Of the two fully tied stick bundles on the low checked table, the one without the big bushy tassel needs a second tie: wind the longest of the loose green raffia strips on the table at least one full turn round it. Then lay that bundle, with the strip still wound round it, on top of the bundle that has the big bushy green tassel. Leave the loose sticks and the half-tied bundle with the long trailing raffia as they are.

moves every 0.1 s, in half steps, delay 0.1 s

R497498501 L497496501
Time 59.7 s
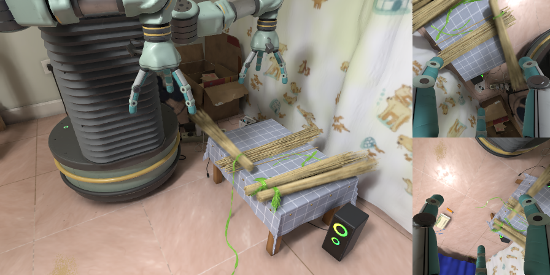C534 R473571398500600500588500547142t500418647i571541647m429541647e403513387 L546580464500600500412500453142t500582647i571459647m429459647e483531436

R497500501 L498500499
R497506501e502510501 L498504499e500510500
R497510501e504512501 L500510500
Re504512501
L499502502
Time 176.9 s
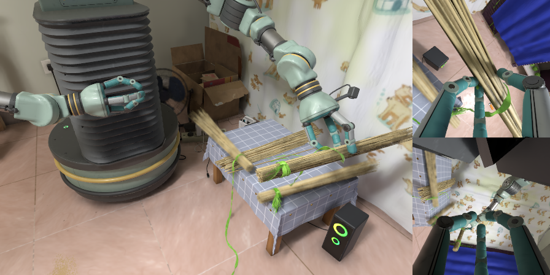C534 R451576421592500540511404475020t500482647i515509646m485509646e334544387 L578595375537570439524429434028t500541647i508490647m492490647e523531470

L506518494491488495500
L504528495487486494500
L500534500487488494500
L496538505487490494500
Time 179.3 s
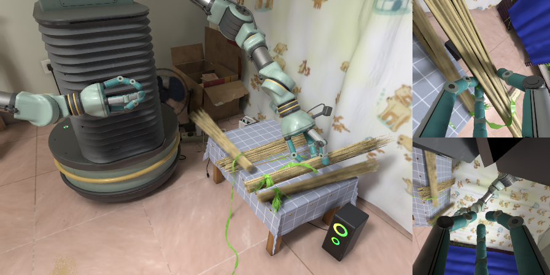C534 R451576421592500539511404475020t500482647i515509646m485509646e334544387 L574617393540574446527434430028t500541647i508490647m492490647e524540481

L487524527513502504500
hold
hold
L497496503
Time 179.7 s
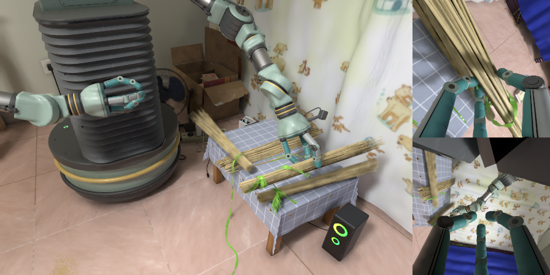C534 R451576421592500540511404475020t500482647i515509646m485509646e335544387 L572622397538578451528440425028t500541647i508490647m492490647e524541482

hold
hold
L493500502502502501500
L489506503506502502500
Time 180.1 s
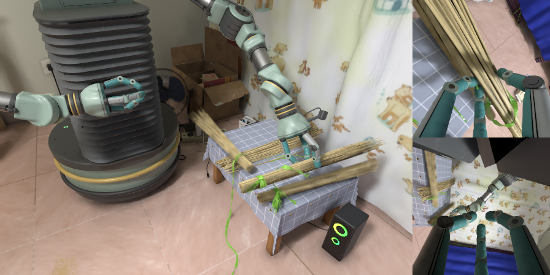C534 R451576421592500540511404475020t500482647i515509646m485509646e335544387 L572622397537579451528440425028t500541647i508490647m492490647e524540482

L482512503509504503500
L478518501513504504500
L476520502515504507500
L474522502516502508500
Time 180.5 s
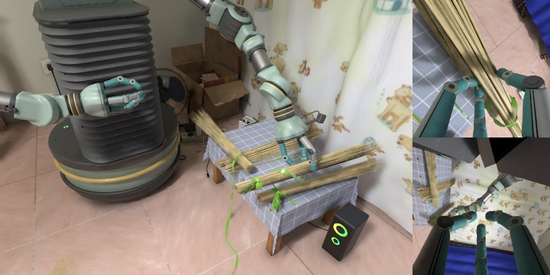C534 R451576421592500540511404475020t500482647i515509646m485509646e335544387 L569625397535582454528445422028t500541647i508490647m492490647e523541480

L472524501516502508500
L472524501515502505500
L475522500513502504500
L479516499511500504500
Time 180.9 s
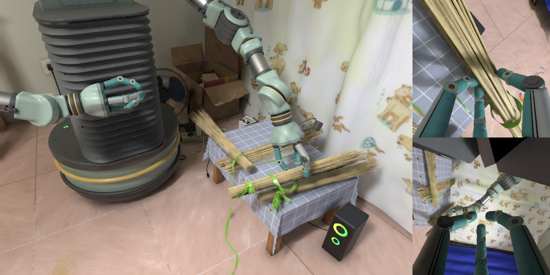C534 R451576421592500540511404475020t500482647i515509646m485509646e335544387 L565630397531587461529453417028t500541647i508490647m492490647e520542474

L484512499509500503500
L489506501508500503500
L493502502
hold
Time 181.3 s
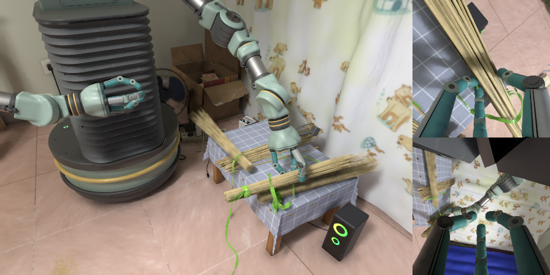C534 R451576421592500540511404475020t500482647i515509646m485509646e335544387 L563633397529590466529458414028t500541647i508490647m492490647e516543470

hold
hold
hold
hold
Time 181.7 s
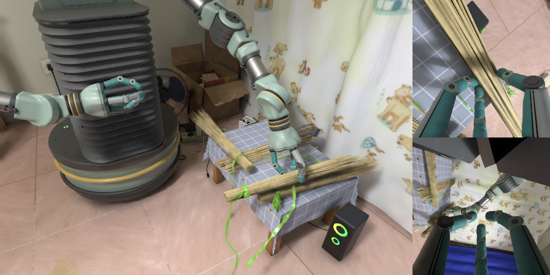C534 R451576421592500540511404475020t500482647i515509646m485509646e335544387 L563633397529590467530459414028t500541647i508490647m492490647e515543469

hold
hold
hold
hold
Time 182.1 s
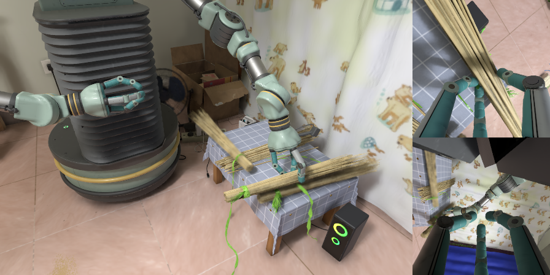C534 R450576421592500540511404475020t500482647i515509646m485509646e335544387 L563633397529590467530459414028t500541647i508490647m492490647e515543469

hold
hold
hold
hold
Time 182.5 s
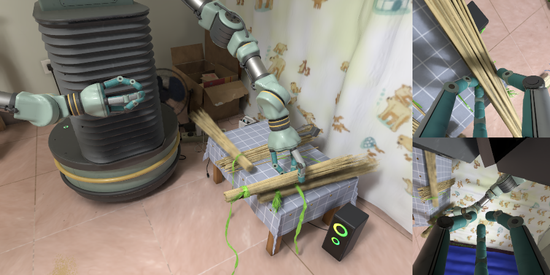C534 R451576421592500540511404475020t500482647i515509646m485509646e335544387 L563633397529590467530459414028t500541647i508490647m492490647e515543469

hold
hold
hold
hold
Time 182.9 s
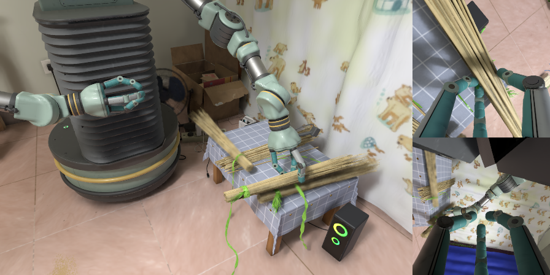C534 R451576421592500540511404475020t500482647i515509646m485509646e335544387 L563633397529590467530459414028t500541647i508490647m492490647e515543469

hold
hold
hold
hold
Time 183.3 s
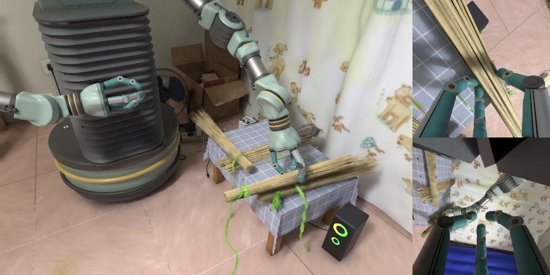C534 R451576421592500540511404475020t500482647i515509646m485509646e335544387 L563633397529590467530459414028t500541647i508490647m492490647e515543469

hold
hold
hold
hold
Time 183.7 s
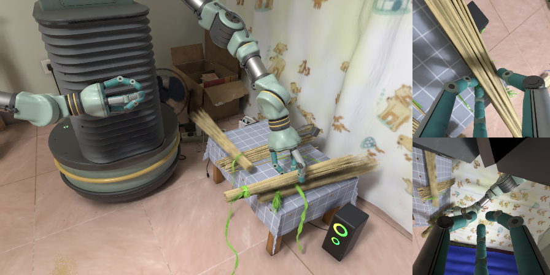C534 R451576421592500540511404475020t500482647i515509646m485509646e335544387 L563633397529590467530459414028t500541647i508490647m492490647e515543469

hold
hold
hold
hold
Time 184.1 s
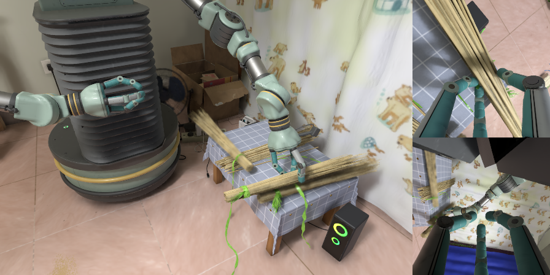C534 R451576421592500540511404475020t500482647i515509646m485509646e335544387 L563633397529590467530459414028t500541647i508490647m492490647e515543469

hold
hold
hold
hold
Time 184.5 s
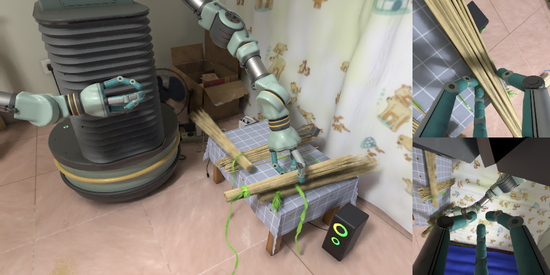C534 R451576421592500540511404475020t500482647i515509646m485509646e335544387 L563633397529590467530459414028t500541647i508490647m492490647e515543469

hold
hold
hold
hold
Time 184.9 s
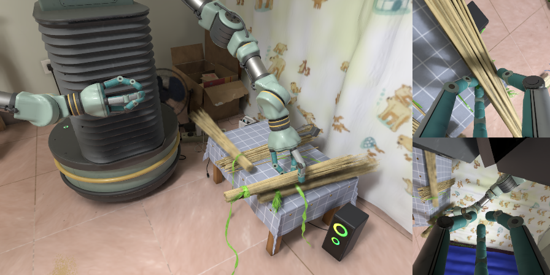C534 R451576421592500540511404475020t500482647i515509646m485509646e335544387 L563633397529590467530459414028t500541647i508490647m492490647e515543469

hold
hold
hold
hold
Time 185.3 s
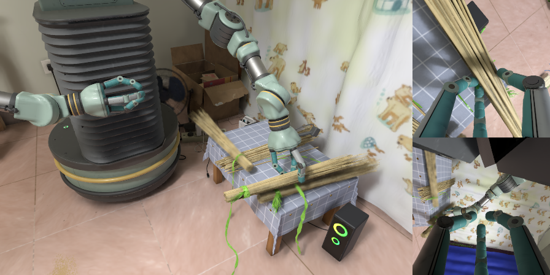C534 R451576421592500540511404475020t500482647i515509646m485509646e335544387 L563633397529590467530459414028t500541647i508490647m492490647e515543469

hold
hold
hold
hold
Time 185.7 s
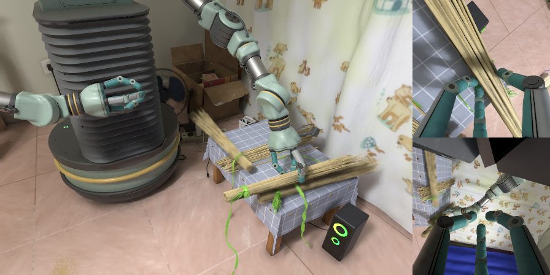C534 R451576421592500540511404475020t500482647i515509646m485509646e335544387 L563633397529590467530459414028t500541647i508490647m492490647e515543469

hold
hold
hold
hold
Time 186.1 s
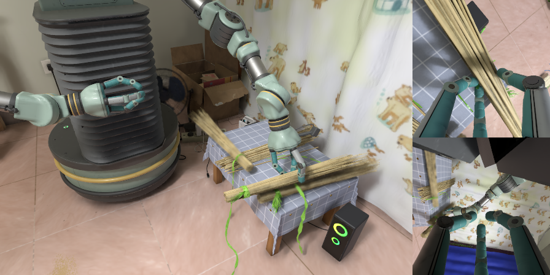C534 R451576421592500540511404475020t500482647i515509646m485509646e335544387 L563633397529590467530459414028t500541647i508490647m492490647e515543469

hold
hold
hold
hold
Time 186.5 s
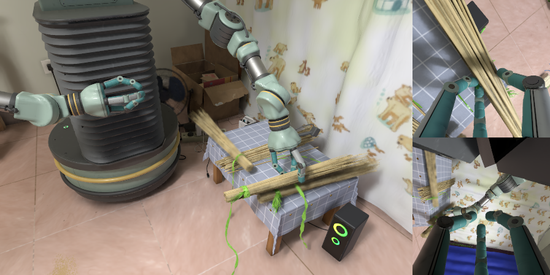C534 R451576421592500540511404475020t500482647i515509646m485509646e335544387 L563633397529590467530459414028t500541647i508490647m492490647e515543469

hold
hold
hold
hold
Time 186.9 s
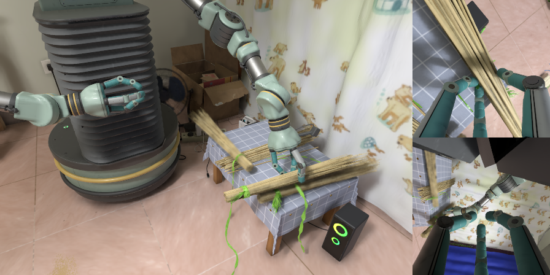C534 R451576421592500540511404475020t500482647i515509646m485509646e335544387 L563633397529590467530459414028t500541647i508490647m492490647e515543469

hold
hold
hold
hold
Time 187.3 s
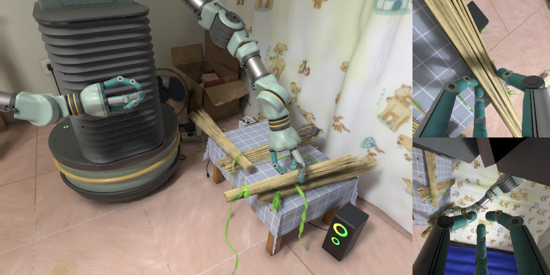C534 R451576421592500540511404475020t500482647i515509646m485509646e335544387 L563633397529590467530459414028t500541647i508490647m492490647e515543469

hold
hold
hold
hold
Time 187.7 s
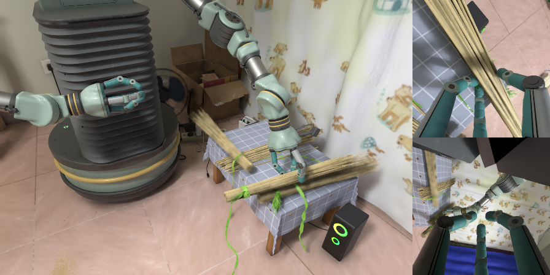C534 R451576421592500540511404475020t500482647i515509646m485509646e335544387 L563633397529590467530459414028t500541647i508490647m492490647e515543469

hold
hold
hold
hold
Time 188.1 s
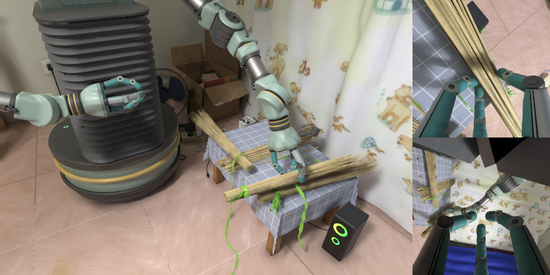C534 R451576421592500540511404475020t500482647i515509646m485509646e335544387 L563633397529590467530459414028t500541647i508490647m492490647e515543469

hold
hold
hold
hold
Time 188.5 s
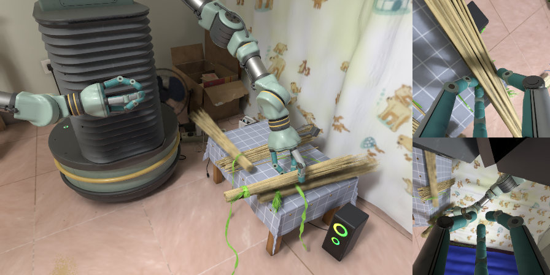C534 R451576421592500540511404475020t500482647i515509646m485509646e335544387 L563633397529590467530459414028t500541647i508490647m492490647e515543469

hold
hold
hold
hold
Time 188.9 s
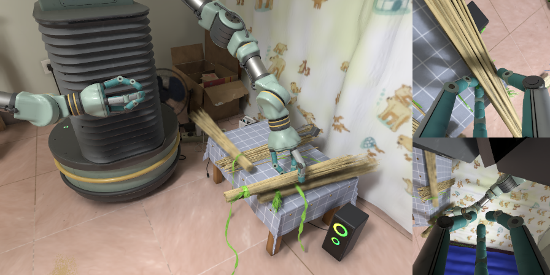C534 R451576421592500540511404475020t500482647i515509646m485509646e335544387 L563633397529590467530459414028t500541647i508490647m492490647e515543469

hold
hold
hold
hold
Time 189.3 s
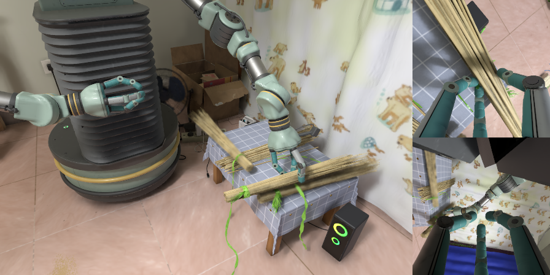C534 R451576421592500540511404475020t500482647i515509646m485509646e335544387 L563633397529590467530459414028t500541647i508490647m492490647e515543469

hold
hold
hold
R502500501t500497500i503502500m497502500 L497478501
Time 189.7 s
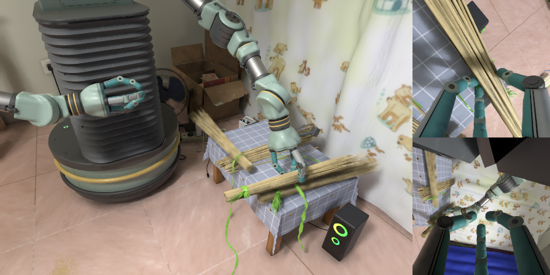C534 R451576421592500540511404475020t500482647i515509646m485509646e335544387 L563633397529590467530459414028t500541647i508490647m492490647e515543469

R506502500t500491500i508505500m492505500 L497458501
R511504497502500501500 L495430503498502499500
R514506496501500503500 L492408506498504499500
R518508496 L491384508500516500500
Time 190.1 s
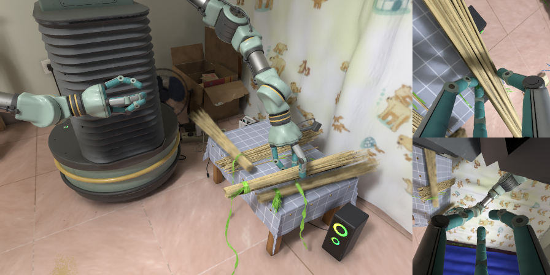C534 R452577420592500539511404474035t500474647i522513646m478513646e335544387 L562627397529590466529458414028t500541647i508490647m492490647e519540472

R521512494503502505500 L491364508502528501500
R525516494503502505500 L491352508506544502500
R528518492504502508500 L491348508508556503500
R532518492502500507500 L489346509509568503500
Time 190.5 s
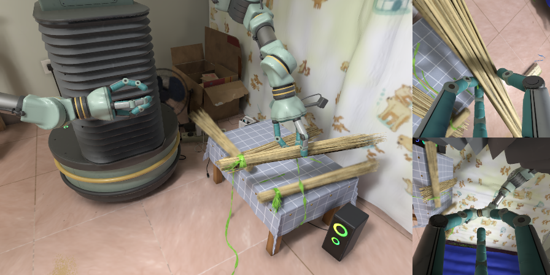C534 R455579419592502539513405473038t500473647i523514646m477513646e339545386 L561607398523590463516459410028t500541647i508490647m492490647e530528482

R533520490504500508500 L489348509509576503500
R532518492504500508500 L482352509510582501500
R530520491504502508500 L478360509511586499500
R532518492502502507500 L472374509509586497500
